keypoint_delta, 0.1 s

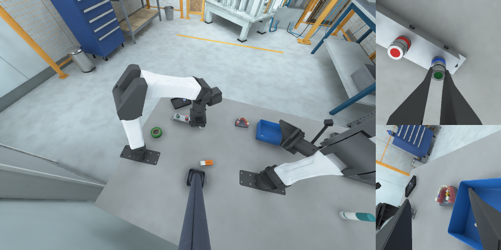R 454 499 319, -50 27 82, 70 69 20, 75. L 46 564 396, -1 100 0, 100 1 1, 17. Camera 1481, 0 85 53, 100 0 0

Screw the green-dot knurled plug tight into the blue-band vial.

R500500500500500500500500500 L500500500512501500488501500
